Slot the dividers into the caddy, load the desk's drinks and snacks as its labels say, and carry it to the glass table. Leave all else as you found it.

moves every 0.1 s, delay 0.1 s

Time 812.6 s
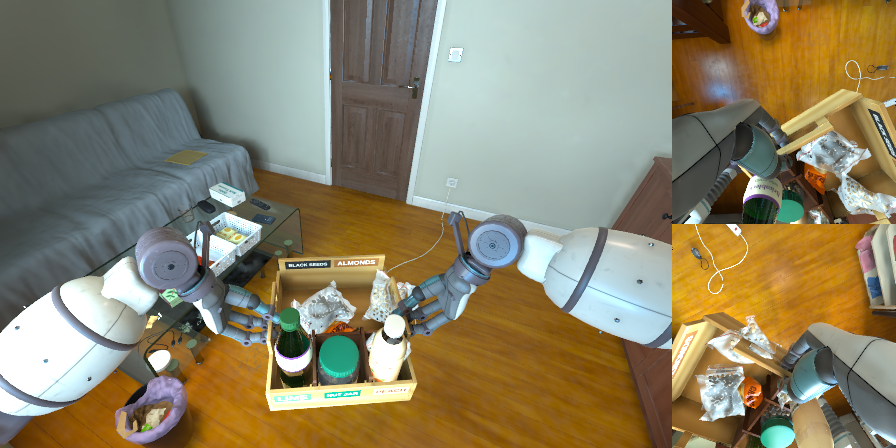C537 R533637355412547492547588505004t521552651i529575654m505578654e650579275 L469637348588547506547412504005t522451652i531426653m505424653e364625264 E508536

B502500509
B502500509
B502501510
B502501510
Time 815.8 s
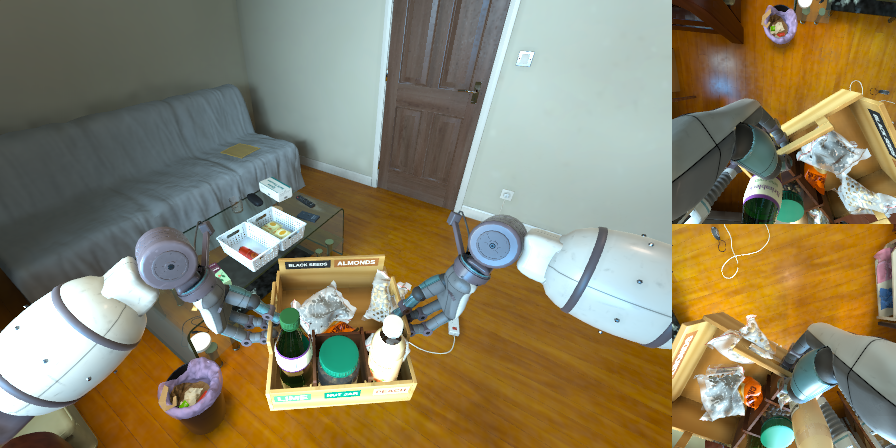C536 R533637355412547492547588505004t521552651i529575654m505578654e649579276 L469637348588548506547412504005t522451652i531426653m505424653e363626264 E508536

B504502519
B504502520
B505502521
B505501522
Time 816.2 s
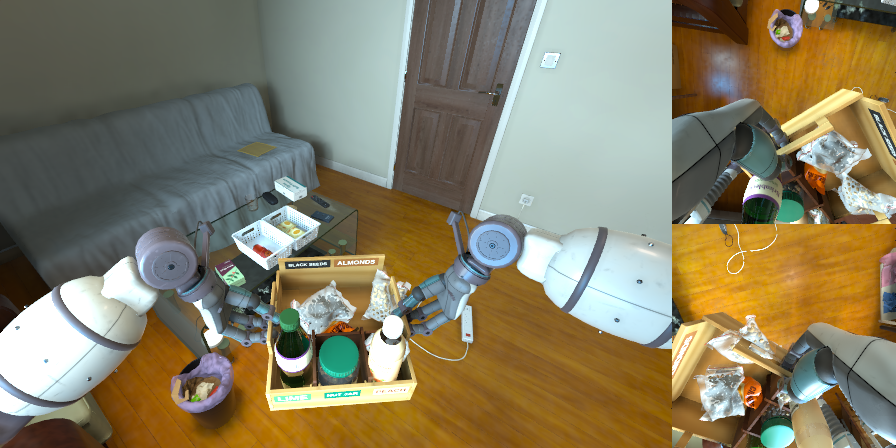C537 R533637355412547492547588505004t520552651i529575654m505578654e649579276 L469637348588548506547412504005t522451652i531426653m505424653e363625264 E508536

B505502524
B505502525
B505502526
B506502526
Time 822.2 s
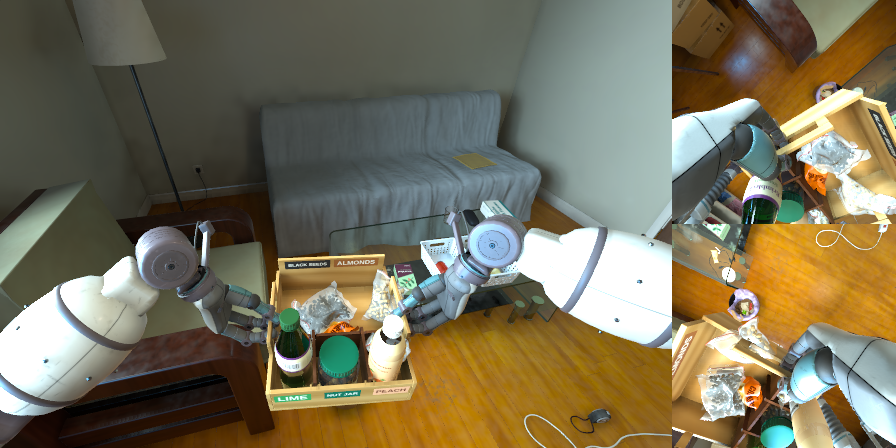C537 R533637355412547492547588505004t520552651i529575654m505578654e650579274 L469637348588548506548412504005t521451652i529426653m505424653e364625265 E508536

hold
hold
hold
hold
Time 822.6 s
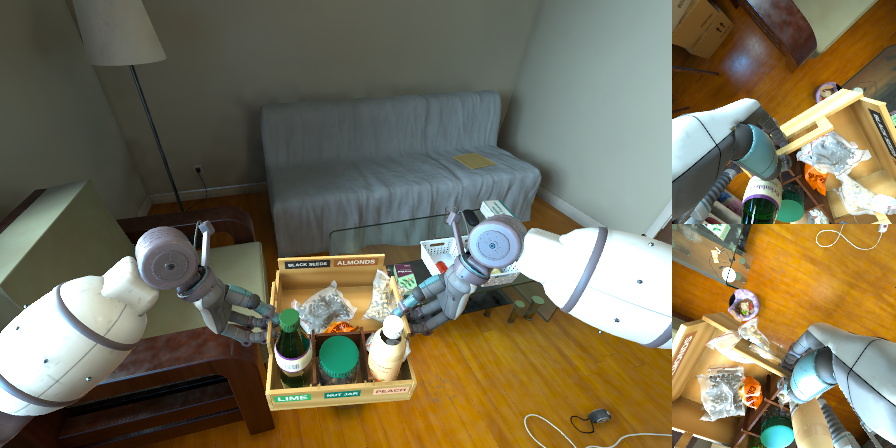C537 R533637355412547492547588505004t520552651i529575654m505578654e650579274 L469637348588548506548412504005t521451652i529426653m505424653e364625265 E508536

hold
hold
hold
hold
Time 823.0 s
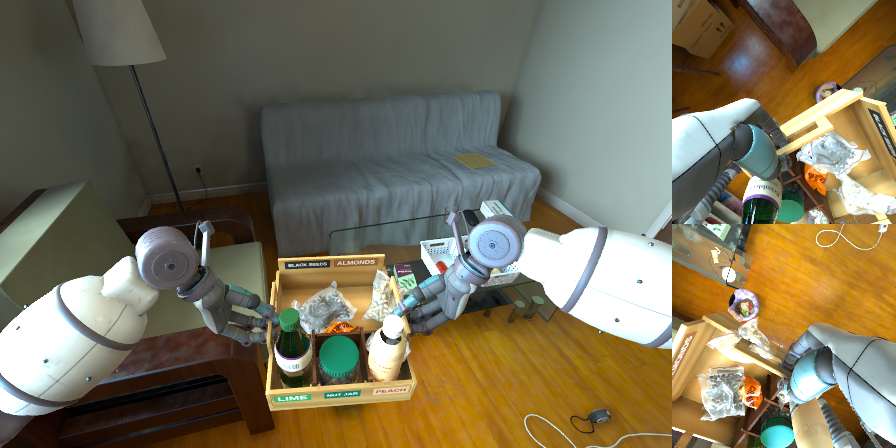C537 R533637355412547492547588505004t520552651i529575654m505578654e650579274 L469637348588548506548412504005t521451652i529426653m505424653e364625265 E508536

hold
hold
hold
hold
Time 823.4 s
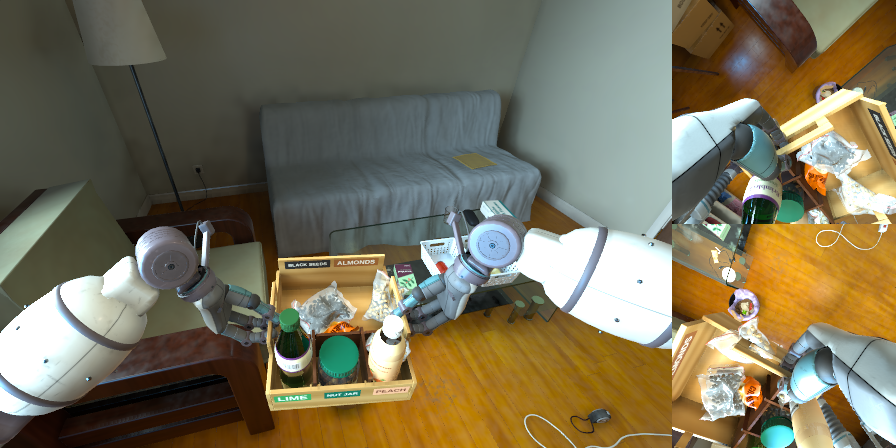C537 R533637355412547492547588505004t520552651i529575654m505578654e650579274 L469637348588548506548412504005t521451652i529426653m505424653e364625265 E508536

hold
Lt504476491i500521491
hold
hold
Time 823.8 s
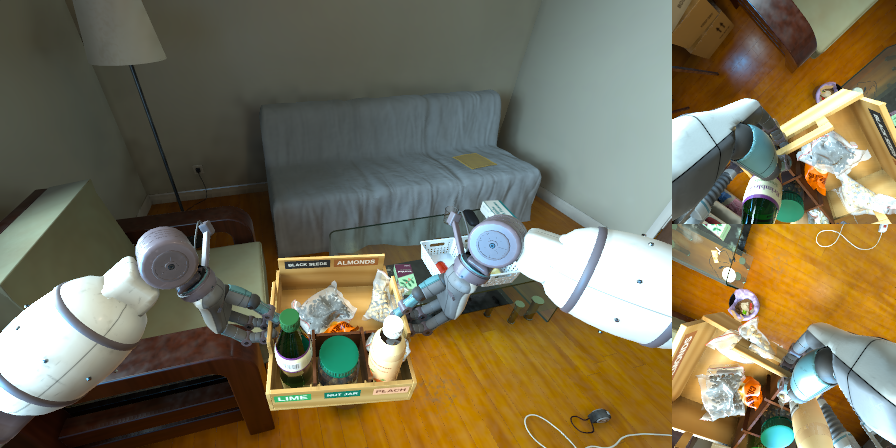C537 R533637355412547492547588505004t520552651i529575654m505578654e650579274 L469637348588548506548412504005t521451652i530427653m505424653e364625265 E508536

hold
hold
hold
hold
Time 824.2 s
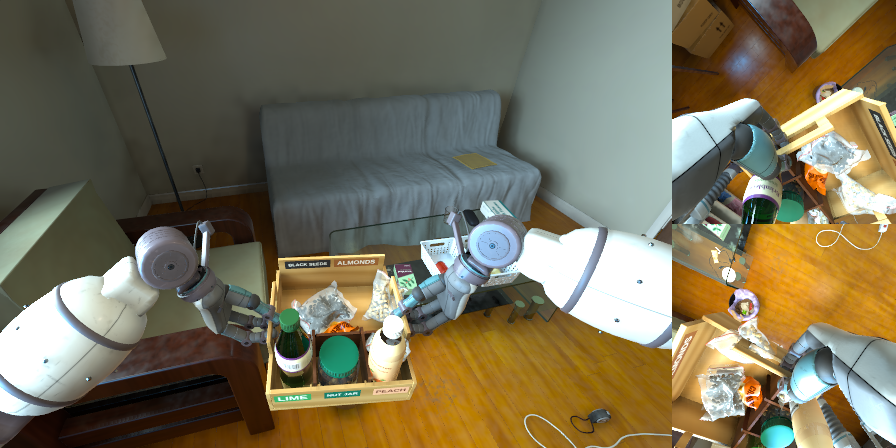C537 R533637355412547492547588505004t520552651i529575654m505578654e650579274 L469637348588548506547412504005t521451652i531426653m505424653e364625265 E508536

hold
hold
hold
hold
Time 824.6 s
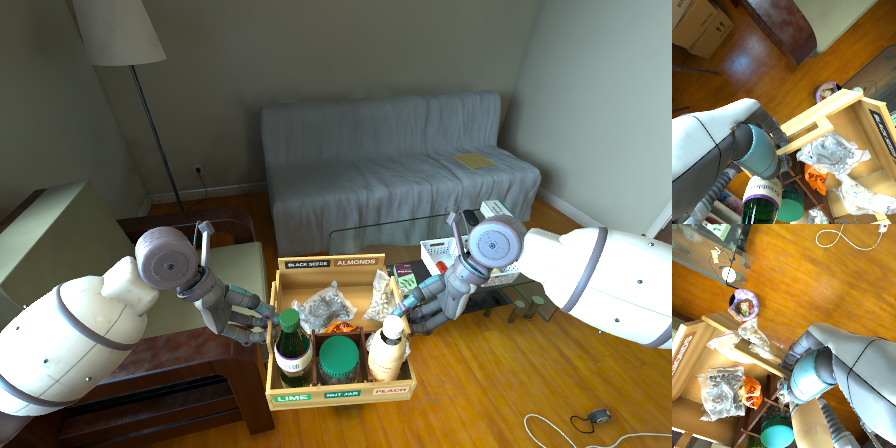C537 R533637355412547492547588505004t520552651i529575654m505578654e650579274 L469637348588547506547412504005t521451652i531426653m505424653e364625265 E508536

hold
hold
hold
hold
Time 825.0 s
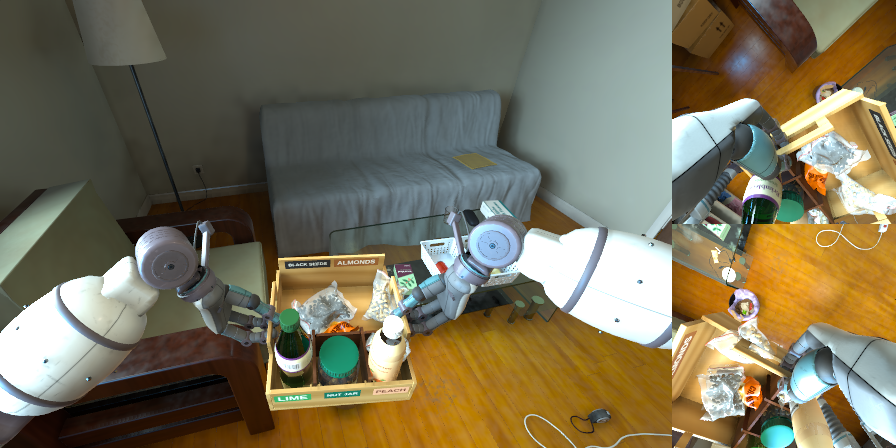C537 R533637355412547492547588505004t520552651i529575654m505578654e650579274 L469637348588547506547412504005t521451652i531426653m505424653e364626265 E508536

hold
hold
Lt505476490i498522490
hold
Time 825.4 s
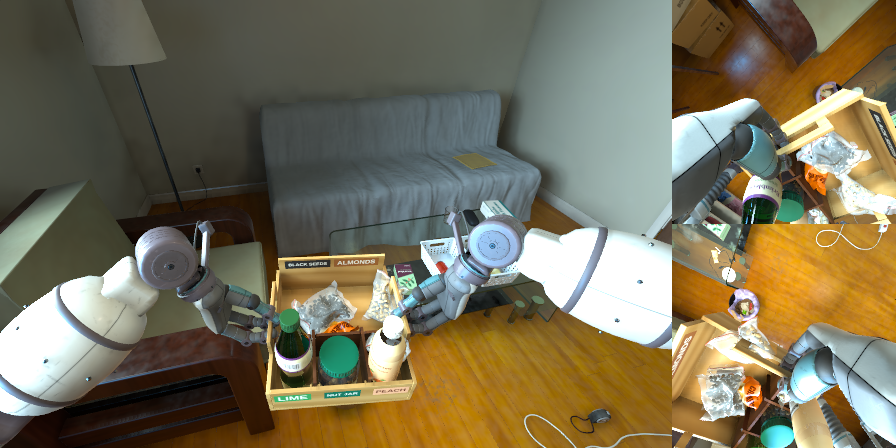C537 R533637355412547492547588505004t520552651i529575654m505578654e650579274 L469637348588547506547412504005t521451652i530426653m505424653e364626265 E508536

hold
Li502521491m501513495
hold
hold
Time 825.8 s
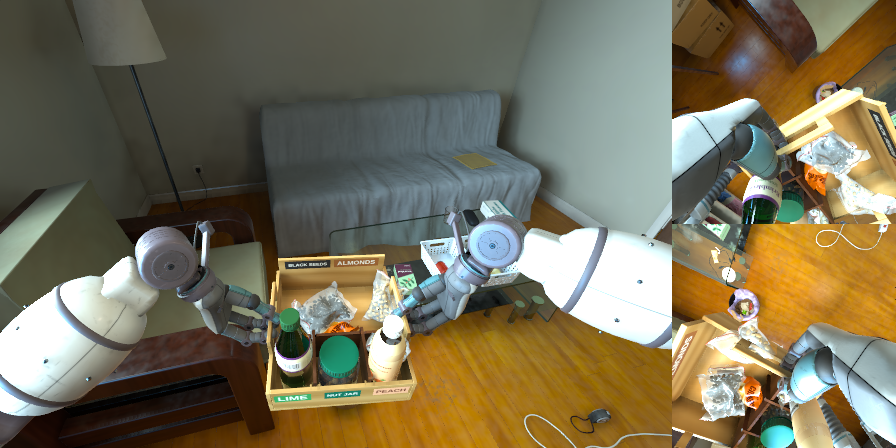C537 R533637355412547492547588505004t521552651i529575654m505578654e650579274 L469637348588548506547412504005t522451652i530426653m506424654e364625265 E508536

hold
hold
hold
hold
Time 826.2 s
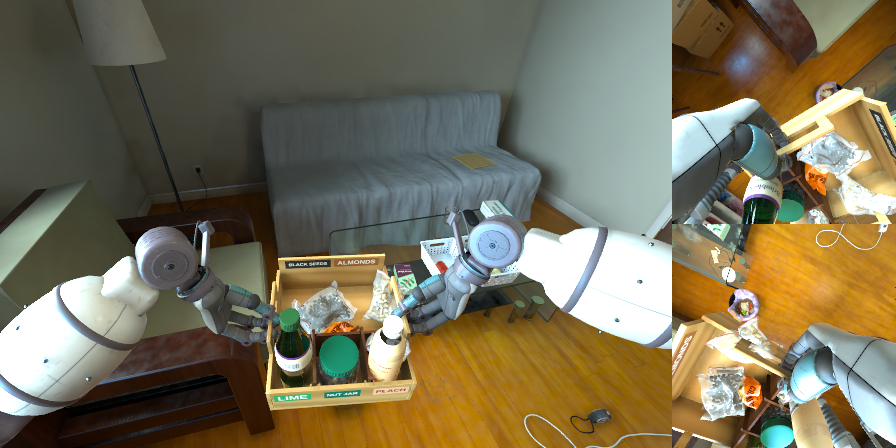C537 R533637355412547492547588505004t520552651i529575654m505578654e650579274 L469637348588548506547412504005t522451652i530426653m506424654e364625265 E508536

hold
hold
hold
hold
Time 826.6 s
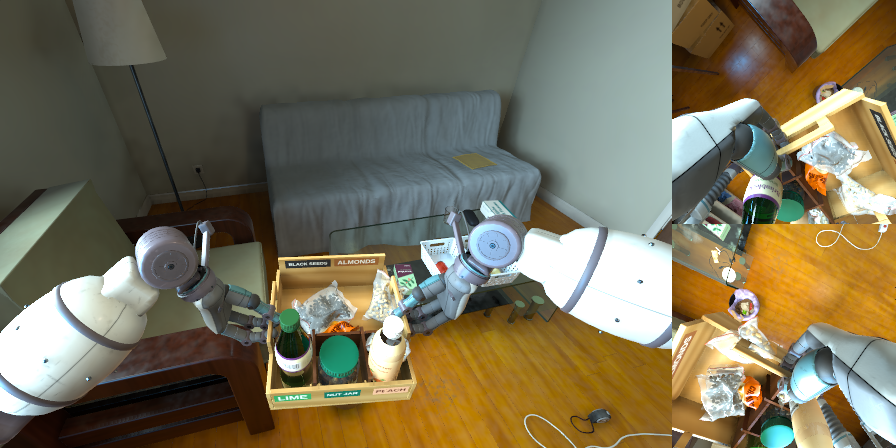C536 R533637355412547492547588505004t520552651i529575654m505578654e650579274 L469637348588548506547412504005t522451652i530426653m506424654e364625265 E508536

hold
hold
hold
hold
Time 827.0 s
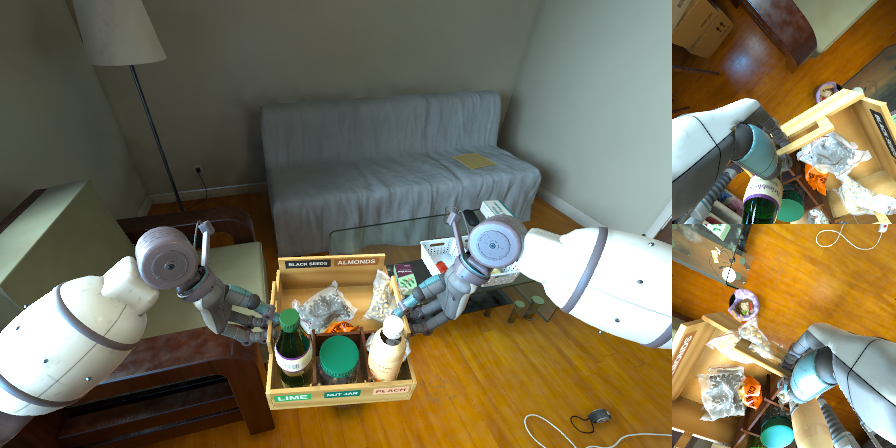C537 R533637355412547492547588505004t520552651i529575654m505578654e650579274 L469637348588548506547412504005t522451652i530426653m506424654e364625265 E508536

hold
hold
hold
hold
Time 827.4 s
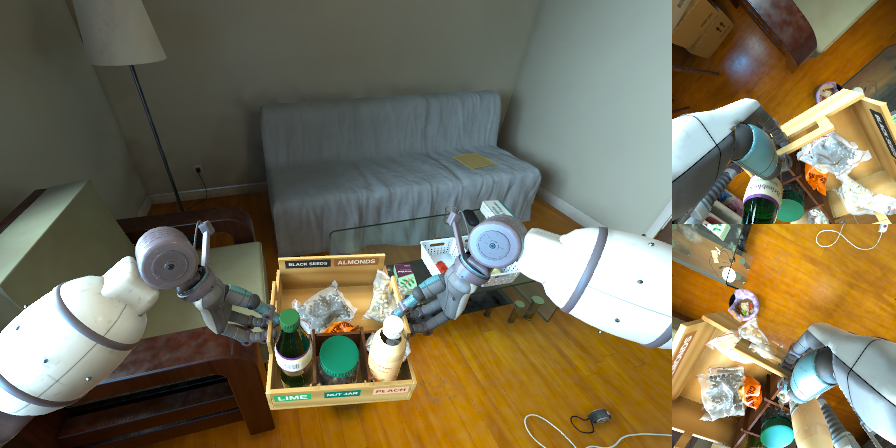C537 R533637355412547492547588505004t520552651i529575654m505578654e650579274 L469637348588548506547412504005t522451652i530426653m506424654e364625265 E508536

hold
hold
hold
hold
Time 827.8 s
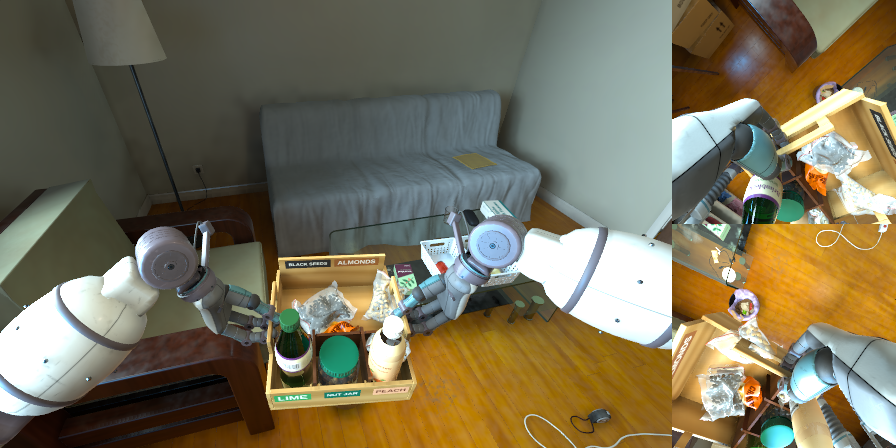C537 R533637355412547492547588505004t520552651i529575654m505578654e650579274 L469637348588548506547412504005t522451652i530426653m506424654e364625265 E508536

hold
hold
hold
hold
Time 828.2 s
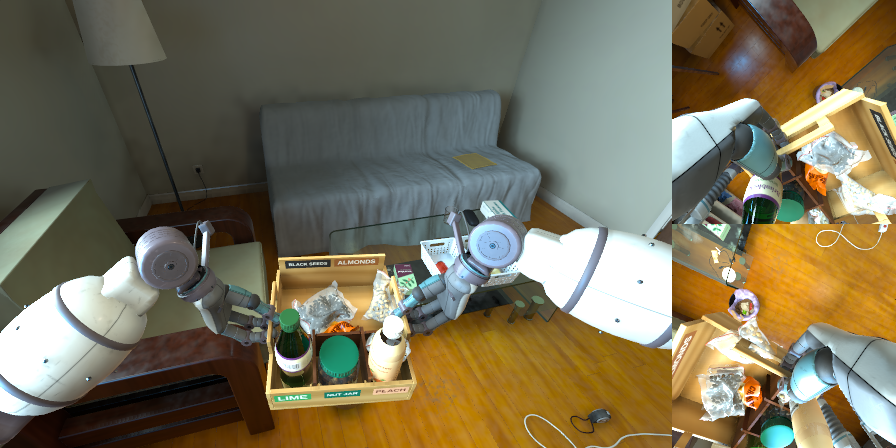C537 R533637355412547492547588505004t520552651i529575654m505578654e650579274 L469637348588548506547412504005t522451652i530426653m506424654e364625265 E508536

hold
hold
hold
hold
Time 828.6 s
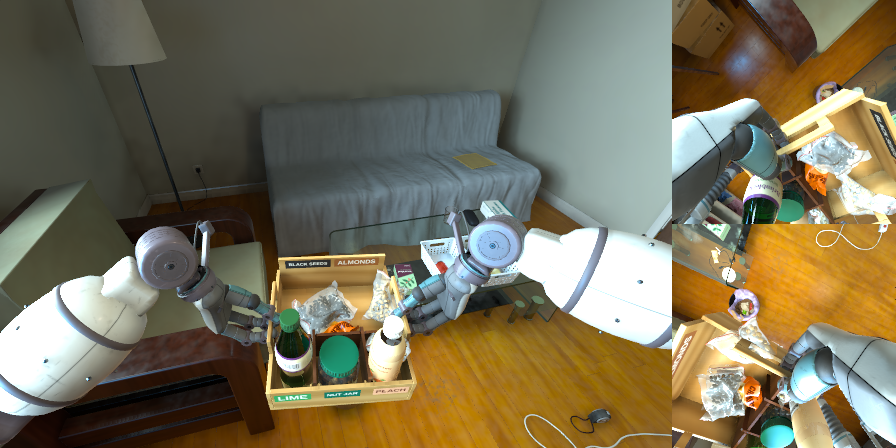C537 R533637355412547492547588505004t520552651i529575654m505578654e650579274 L469637348588548506547412504005t522451652i530426653m506424654e364625265 E508536

hold
hold
hold
hold
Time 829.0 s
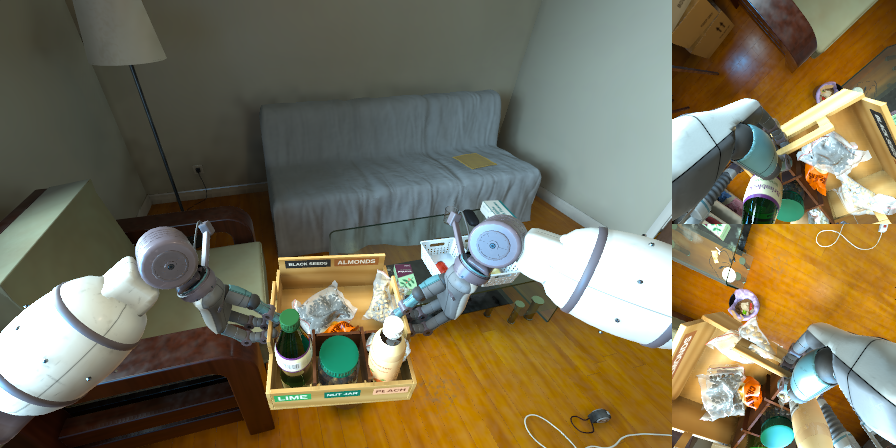C537 R533637355412547492547588505004t520552651i529575654m505578654e650579274 L469637348588548506547412504005t522451652i530426653m506424654e364625265 E508536

hold
hold
Lt503475489
hold
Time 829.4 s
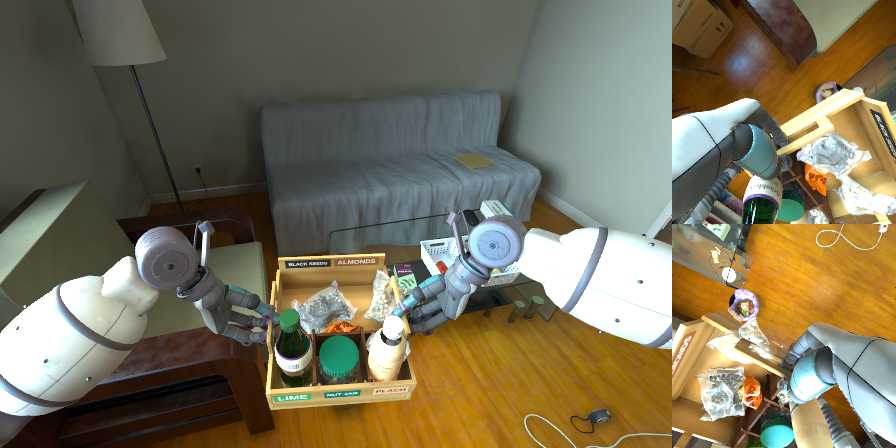C537 R533637355412547492547588505004t520552651i529575654m505578654e650579274 L469637348588548506547412504005t522451652i530426653m506424654e364625265 E508536

hold
hold
hold
hold
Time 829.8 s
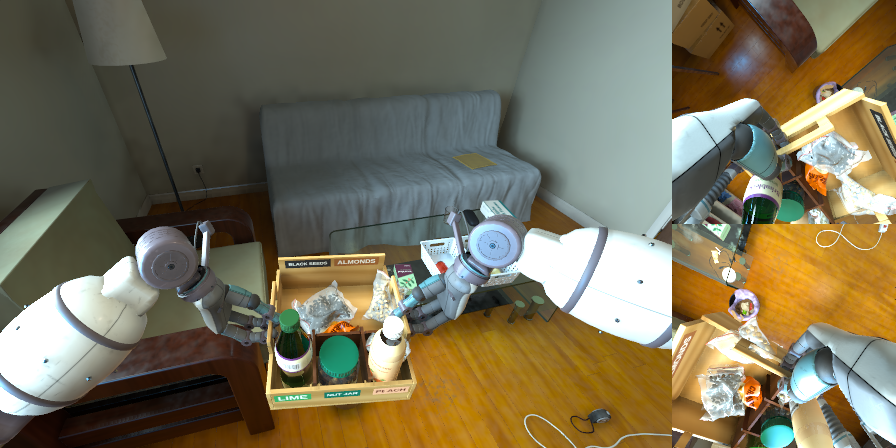C537 R533637355412547492547588505004t520552651i529575654m505578654e650579274 L469637348588548506547412504005t522451652i530426653m506424654e364625265 E508536

hold
hold
hold
hold
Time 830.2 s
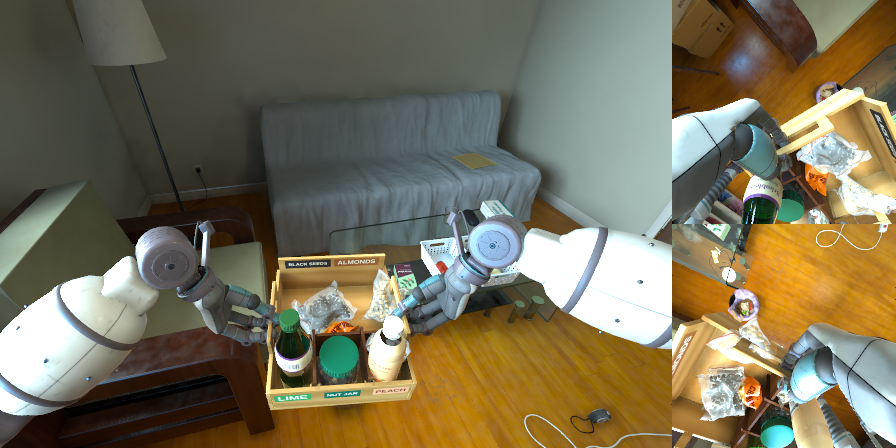C537 R533637355412547492547588505004t520552651i529575654m505578654e650579274 L469637348588548506548412504005t522451652i530426653m506424654e364625265 E508536

hold
hold
hold
hold
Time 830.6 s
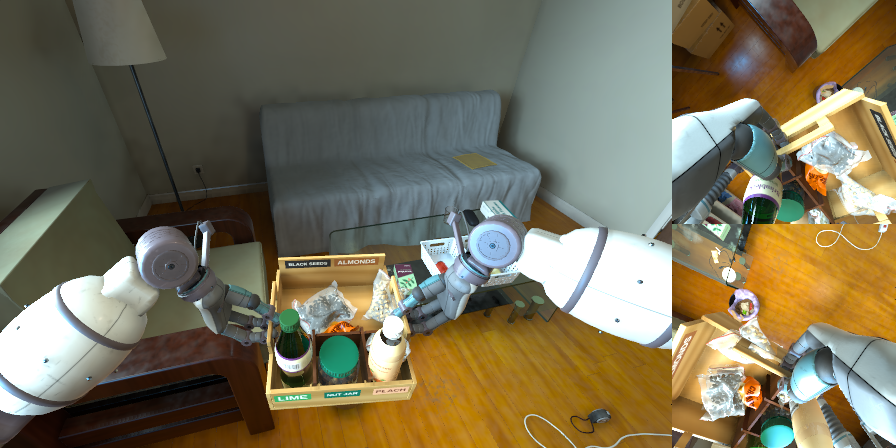C537 R533637355412547492547588505004t520552651i529575654m505578654e650579274 L469637348588548506548412504005t522451652i530426653m506424654e364625265 E508536

hold
hold
hold
hold
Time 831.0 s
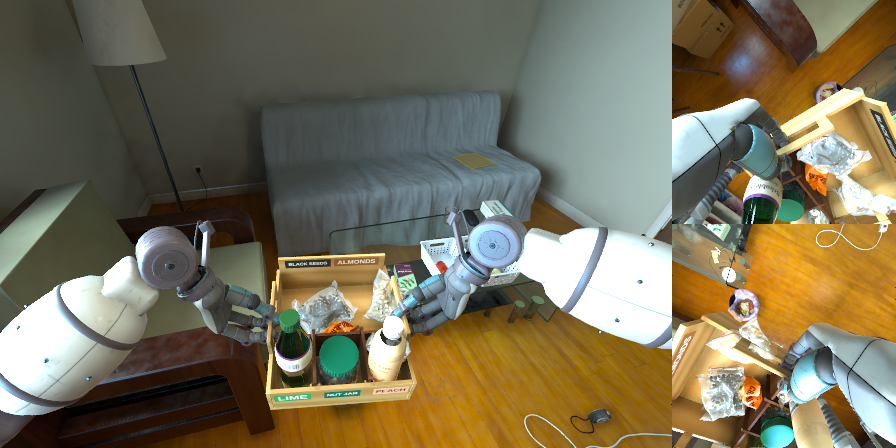C537 R533637355412547492547588505004t520552651i529575654m505578654e650579274 L469637348588548506548412504005t522451652i530426653m506424654e364625265 E508536

Rt507526488i500481493
hold
hold
hold
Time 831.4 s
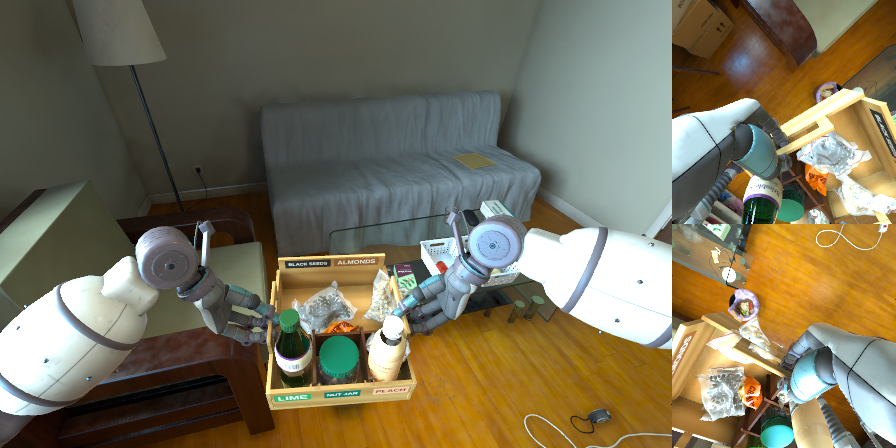C537 R533637355412547492547588505004t521552651i530575654m505578654e650579274 L469637348588548506548412504005t522451652i530426653m506424654e364625265 E508536

hold
hold
hold
hold
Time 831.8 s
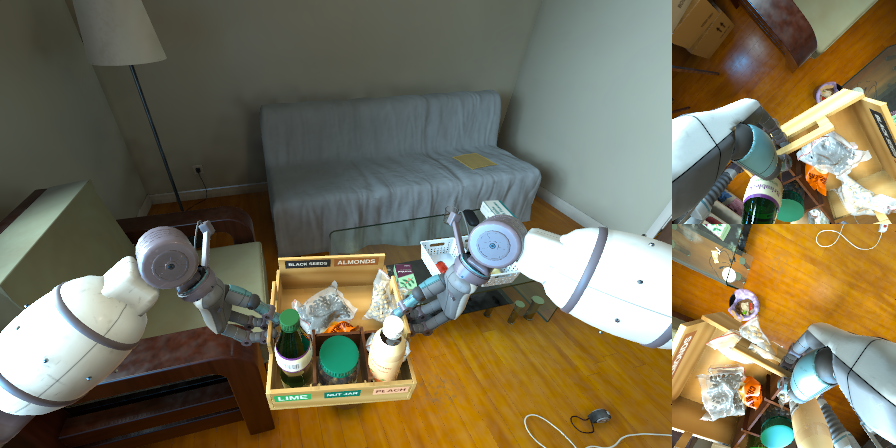C537 R533637355412547492547588505004t521552651i530575654m505578654e650579274 L469637348588548506548412504005t522451652i530426653m506424654e364625265 E508536

hold
hold
hold
hold
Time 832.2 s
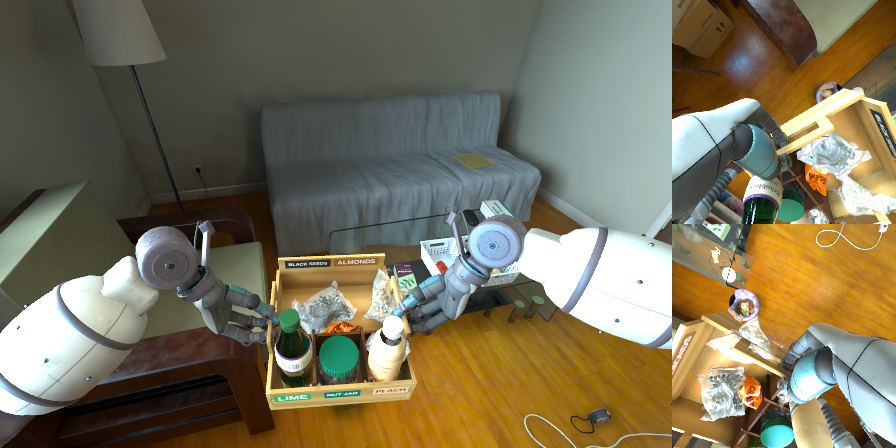C537 R533637355412547492547588505004t521552651i530575654m505578654e650579274 L469637348588548506548412504005t522451652i530426653m506424654e364625265 E508536

hold
hold
hold
hold
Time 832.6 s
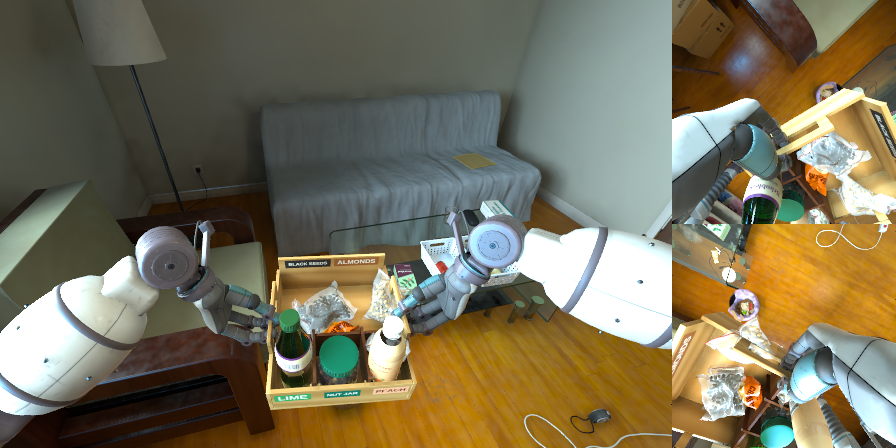C536 R533637355412547492547588505004t521552651i530575654m505578654e650579274 L469637348588548506548412504005t522451652i530426653m506424654e364625265 E508536

hold
hold
hold
hold
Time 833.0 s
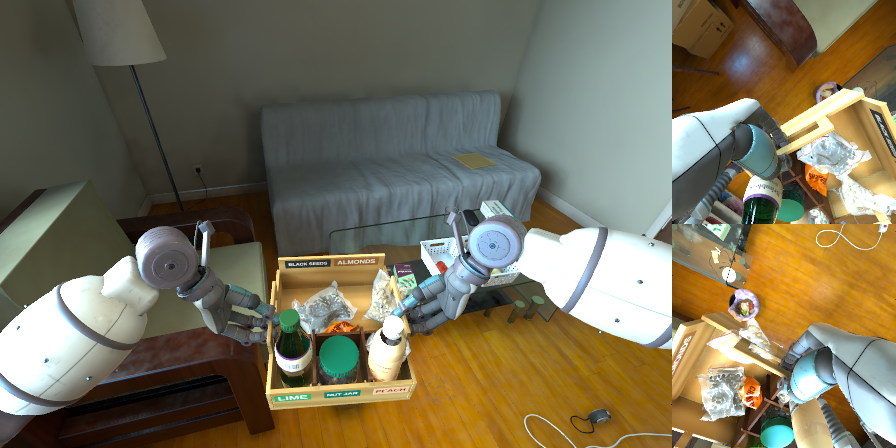C537 R533637355412547492547588505004t521552651i530575654m505578654e650579274 L469637348588548506548412504005t522451652i530426653m506424654e364625265 E508536

hold
hold
hold
hold
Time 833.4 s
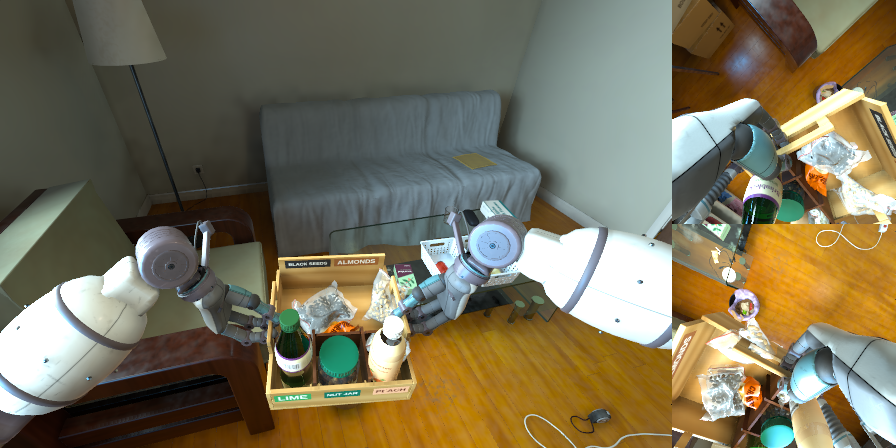C537 R533637355412547492547588505004t521552651i530575654m505578654e650579274 L469637348588548506548412504005t522451652i530426653m506424654e364625265 E508536

hold
hold
hold
hold
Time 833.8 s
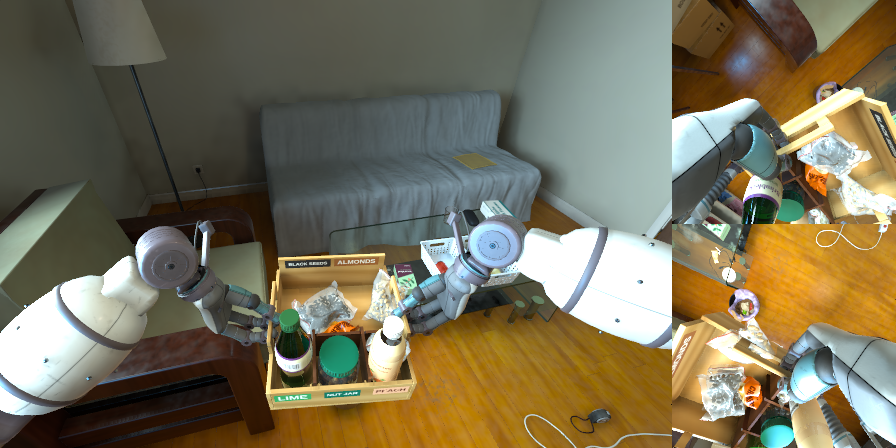C537 R533637355412547492547588505004t521552651i530575654m505578654e650579274 L469637348588548506548412504005t522451652i530426653m506424654e364625265 E508536

hold
hold
hold
hold
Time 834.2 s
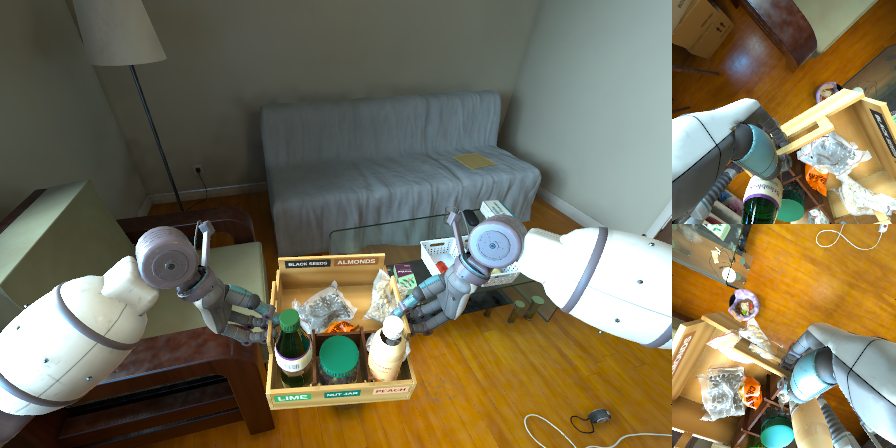C537 R533637355412547492547588505004t521552651i530575654m505578654e650579274 L469637348588548506548412504005t522451652i530426653m506424654e364625265 E508536

hold
hold
hold
hold
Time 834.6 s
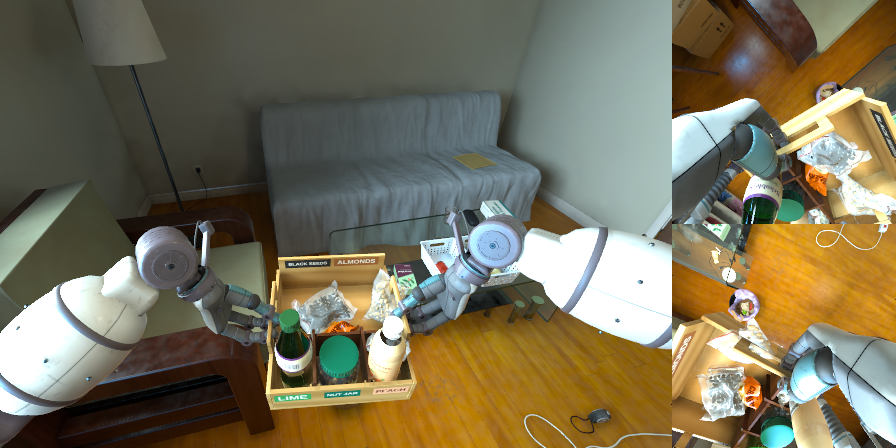C537 R533637355412547492547588505004t521552651i530575654m505578654e650579274 L469637348588548506548412504005t522451652i530426653m506424654e364625265 E508536

hold
hold
hold
hold
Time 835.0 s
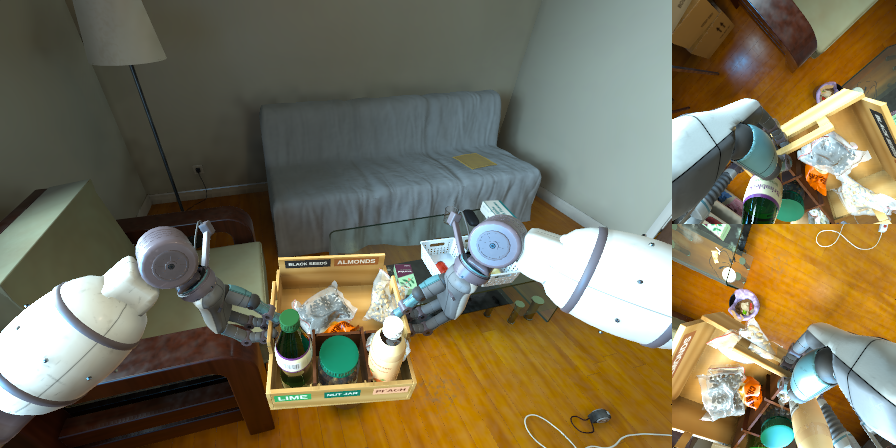C537 R533637355412547492547588505004t521552651i530575654m505578654e650579274 L469637348588548506548412504005t522451652i530426653m506424654e364625265 E508536

hold
hold
hold
hold
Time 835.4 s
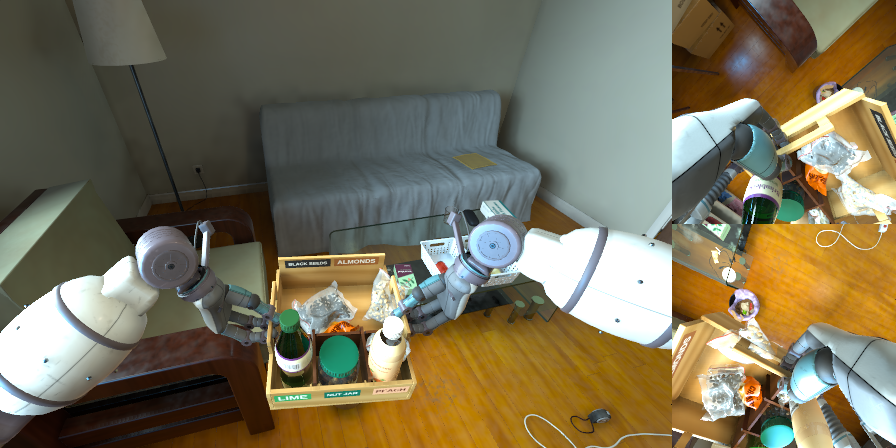C537 R533637355412547492547588505004t521552651i530575654m505578654e650579274 L469637348588548506548412504005t522451652i530426653m506424654e364625265 E508536

hold
hold
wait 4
B502499501
B503498501
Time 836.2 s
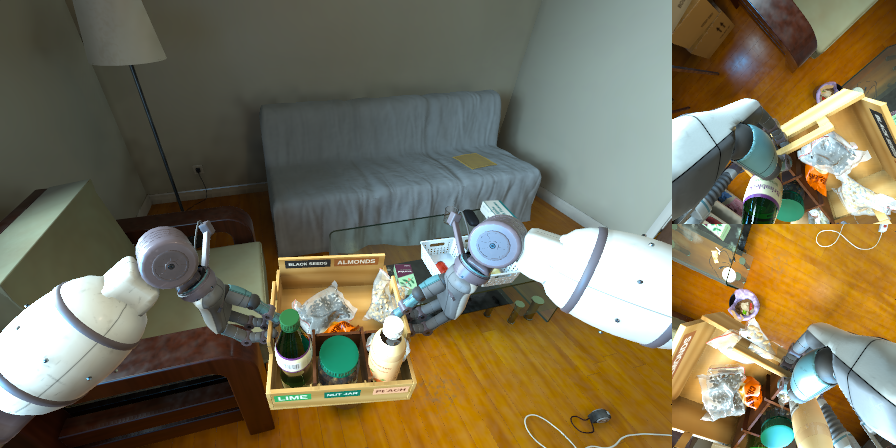C537 R533637355412547492547588505004t521552651i530575654m505578654e650579275 L469637348588548506548412504005t522451652i530426653m506424654e364625265 E508536

B504497501
B505496501
B506496502
B507496502
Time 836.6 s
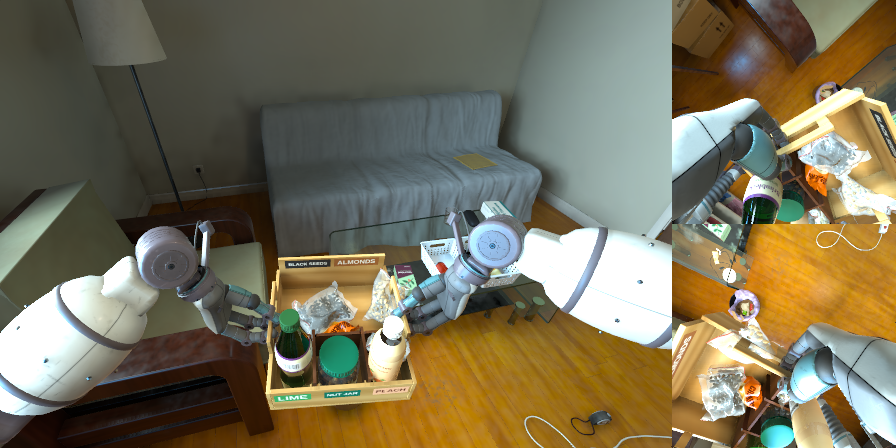C536 R533637355412547492547588505004t521552651i530575654m505578654e650579275 L469637348588548506548412504005t522451652i530426653m506424654e364625265 E508536

B508495502
B509494503
B509494503
B509494503
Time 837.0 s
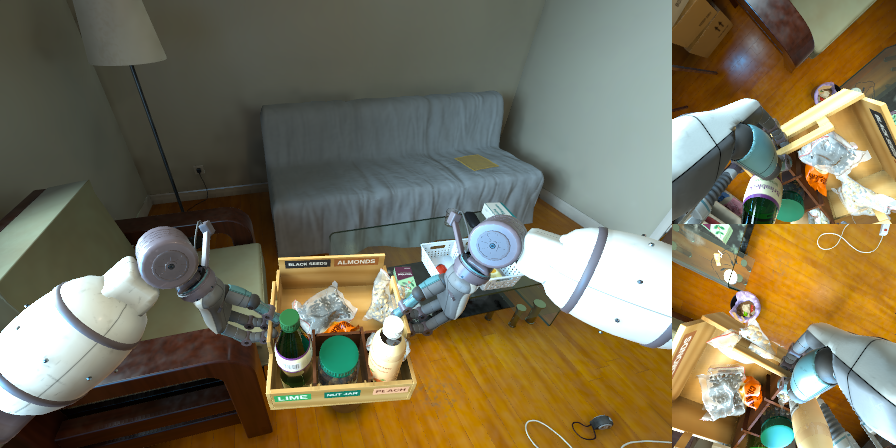C536 R533637355412547492547588505004t521552651i530575654m505578654e650579275 L469637348588548506547412504005t522451652i530426653m506424654e364625265 E508536

B509494503
B509494503
B509494502
B508495502
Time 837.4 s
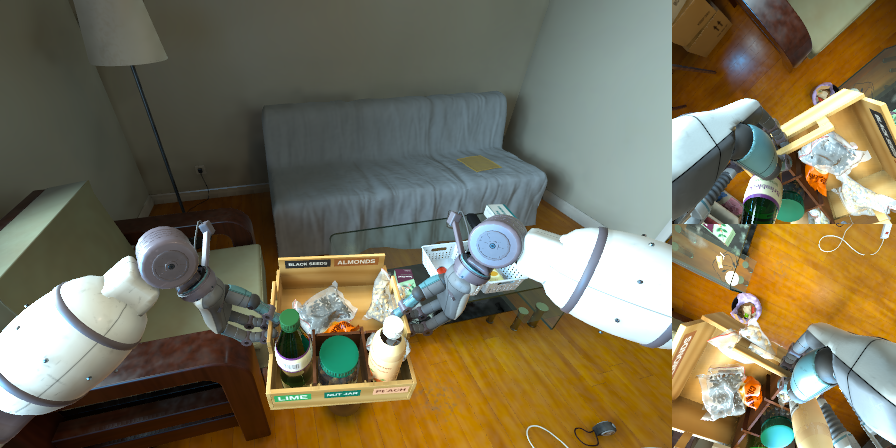C536 R533637355412547492547588505004t521552651i530575654m505578654e650579275 L469637348588548506548412504005t522451652i530426653m506424654e364625265 E508536

B508495503
B507495503
B507496502
Lt503476490m501514494 B506497501
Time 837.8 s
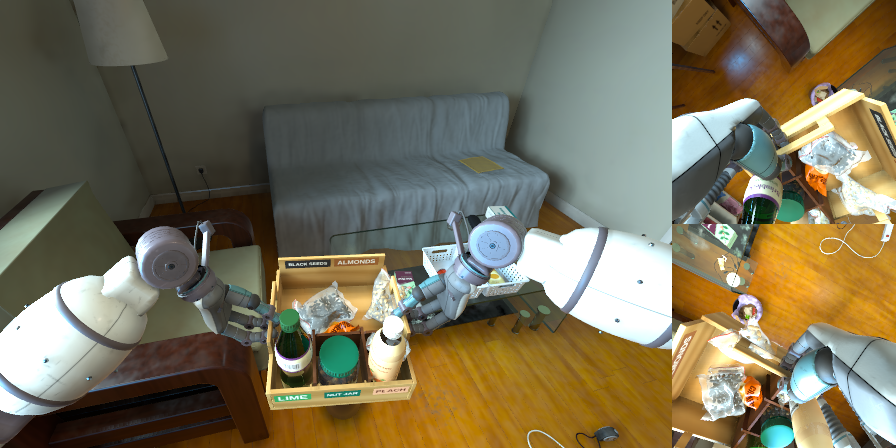C537 R533637355412547492547588505004t521552651i530575654m505578654e650579275 L469637348588548506548412504005t522451652i530426653m506424654e364625265 E508536

B505497501
B503497501
hold
hold
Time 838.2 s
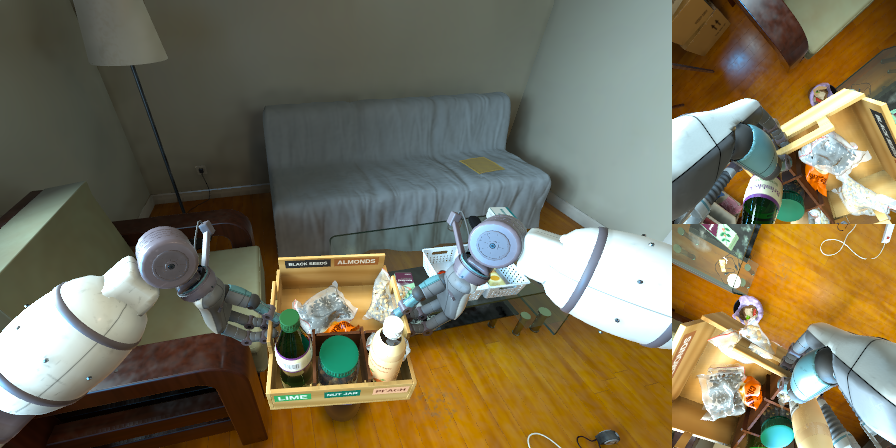C537 R533637355412547492547588505004t521552651i530575654m505578654e650579274 L469637348588548506548412504005t522451652i530426653m506424654e364625265 E508536

B501500500
B502499501
B503498501
B504497501
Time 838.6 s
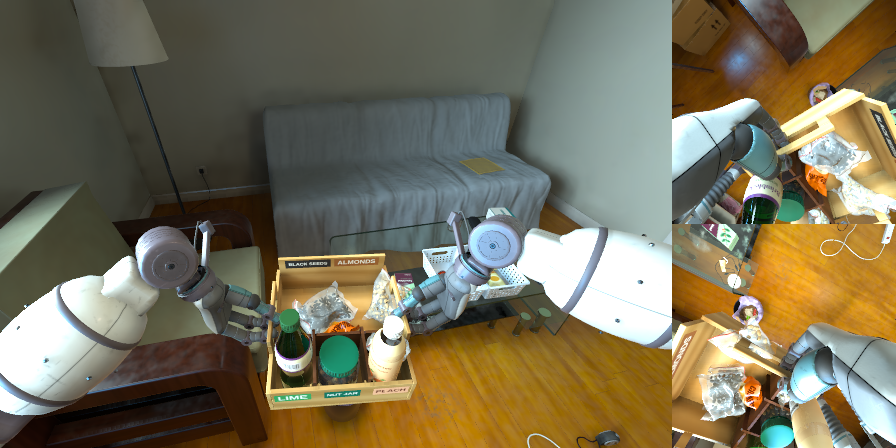C536 R533637355412547492547588505004t521552651i530575654m505578654e650579275 L469637348588548506547412504005t522451652i530426653m506424654e364625265 E508536

B505497501
B506496502
Rt508526488 B507496502
B508495503
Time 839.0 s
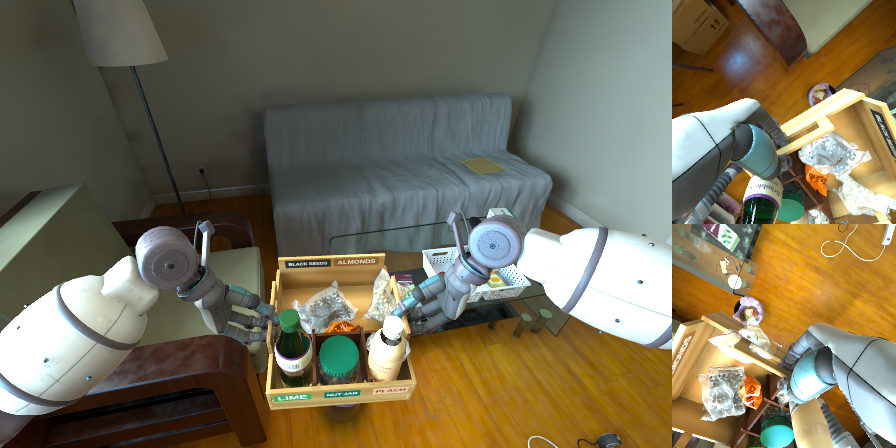C536 R533637355412547492547588505004t521552651i530575654m505578654e650579275 L469637348588548506548412504005t522451652i530426653m507424654e364625265 E508536

B508495503
B508494503
B509494502
B509494502
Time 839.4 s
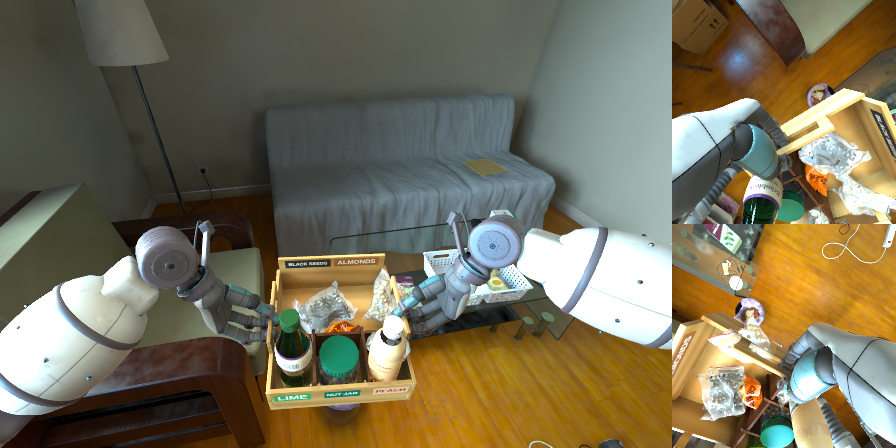C537 R533637355412547492547588505004t521552651i530575654m505578654e650579275 L469637348588548506547412504005t522451652i530426653m507424654e364625265 E508536

B509494503
B509494503
B509494503
B509494502
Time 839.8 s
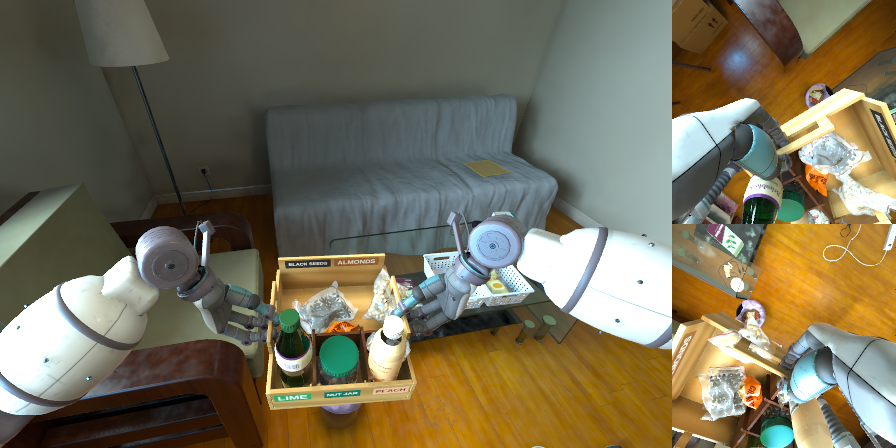C537 R533637355412547492547588505004t521552651i530575654m505578654e650579275 L469637348588548506548412504005t522451652i530426653m507424654e364625265 E508536

B508495502
B507496502
B506496502
B505496502
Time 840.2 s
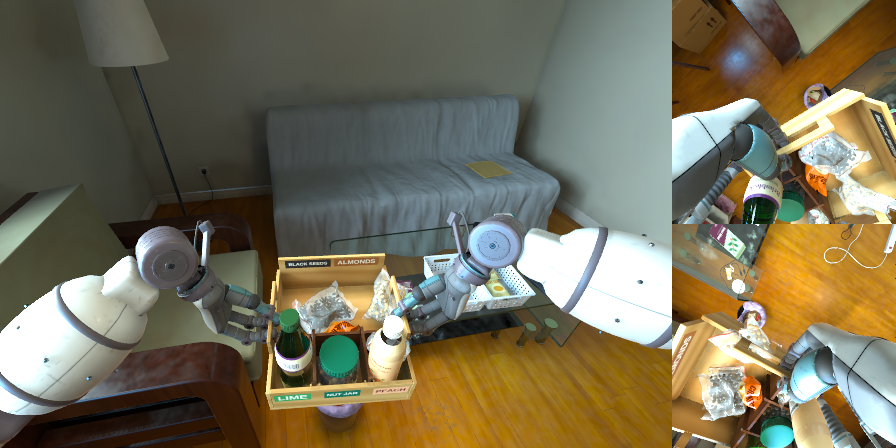C537 R533637355412547492547588505004t521552651i530575654m505578654e650579274 L469637348588548506548412504005t522451652i530426653m507424654e364625265 E508536

B504497501
B503498501
hold
hold
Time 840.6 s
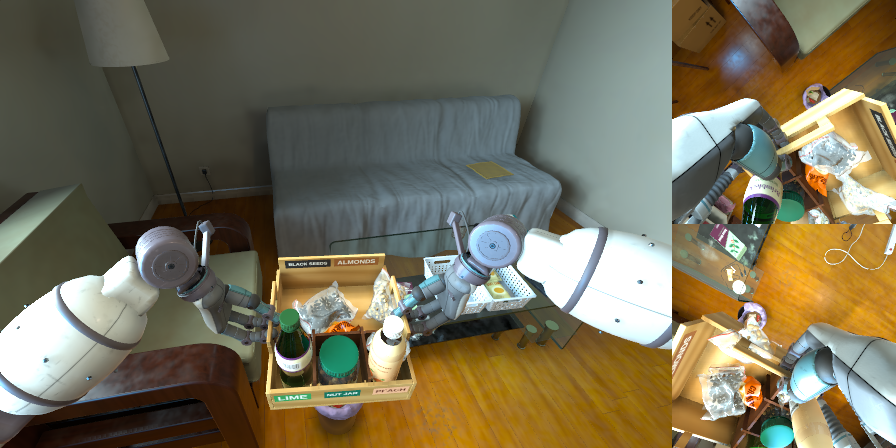C537 R533637355412547492547588505004t521552651i530575654m505578654e650579274 L469637348588548506548412504005t522451652i530426653m507424654e364625265 E508536

hold
B501499500
B502499501
B503498501
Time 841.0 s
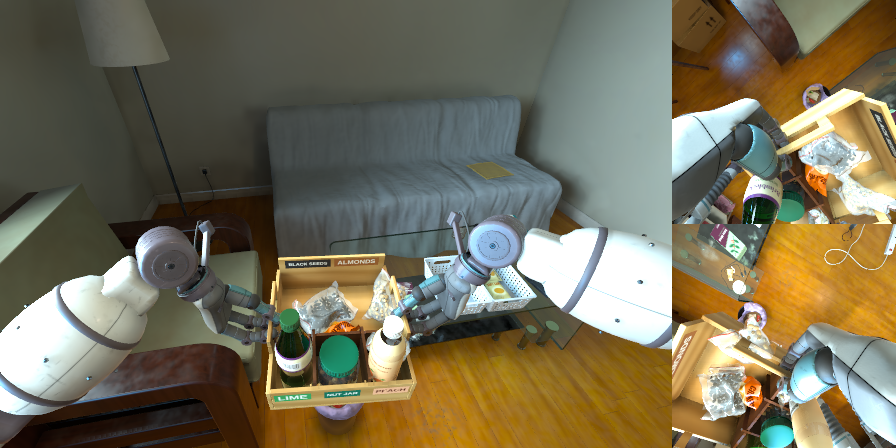C536 R533637355412547492547588505004t521552651i530575654m505578654e650579275 L469637348588548506547412504005t522451652i530426653m507424654e364625265 E508536

B504498501
B505497501
B505497502
B506496502
